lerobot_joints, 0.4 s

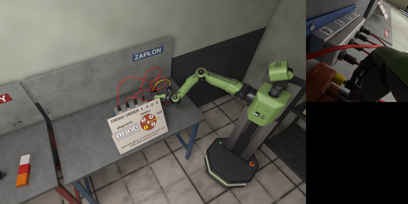R joints -25 90 87 -66 27, 389 -767 158, -32 -94 -16, 95 -31 -4, 10, tips 14 33 124, 23 58 125, 7 58 125, -10 43 56. Torso joints 637. Base. Camera 1238 22 1348, -49 -46 -75, -67 74 -1
{"j1.pos": -25.2, "j2.pos": 90.0, "j3.pos": 86.7, "j4.pos": -66.0, "j5.pos": 27.4, "grip.pos": 10, "thumb_x.pos": 14.2, "thumb_y.pos": 33.1, "thumb_z.pos": 124.2, "index_x.pos": 23.4, "index_y.pos": 58.3, "index_z.pos": 125.2, "middle_x.pos": 6.9, "middle_y.pos": 57.9, "middle_z.pos": 125.3, "ring_x.pos": -9.9, "ring_y.pos": 43.1, "ring_z.pos": 56.0, "t1.pos": 636.7, "forward.pos": 0.0, "left.pos": 0.0, "turn_left.pos": 0.0}

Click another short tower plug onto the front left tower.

{"j1.pos": -25.8, "j2.pos": 89.9, "j3.pos": 86.2, "j4.pos": -65.3, "j5.pos": 27.9, "grip.pos": 0, "thumb_x.pos": 20.3, "thumb_y.pos": 69.1, "thumb_z.pos": 106.2, "index_x.pos": 20.4, "index_y.pos": 40.3, "index_z.pos": 117.2, "middle_x.pos": 4.9, "middle_y.pos": 38.9, "middle_z.pos": 115.4, "ring_x.pos": -9.9, "ring_y.pos": 43.2, "ring_z.pos": 56.0, "t1.pos": 635.1, "forward.pos": 0.1, "left.pos": 0.0, "turn_left.pos": 0.0}
